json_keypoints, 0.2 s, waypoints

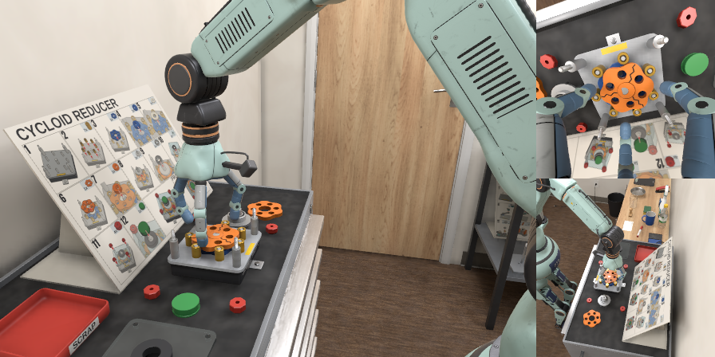R 485 -173 1038, 0 0 -100, 70 72 0, 87, tips 0 -54 146, 53 31 146, -34 19 147. Base. Camera 222 431 1380, 22 -90 -37, -97 -24 0
{"arm": {"points": [485.2, -173.3, 1158.5, 447.6, -211.5, 1038.6, 522.1, -134.9, 1038.4], "thumb": [0.0, -54.2, 146.5], "index": [53.0, 30.6, 146.5], "middle": [-33.8, 19.4, 146.7]}, "base": [0.0, 0.0, 0.000]}

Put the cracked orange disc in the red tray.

{"arm": {"points": [485.2, -173.3, 1158.5, 447.8, -211.3, 1038.6, 521.9, -135.1, 1038.4], "thumb": [0.0, -54.5, 146.5], "index": [54.8, 31.3, 146.4], "middle": [-30.7, 18.1, 146.6]}}
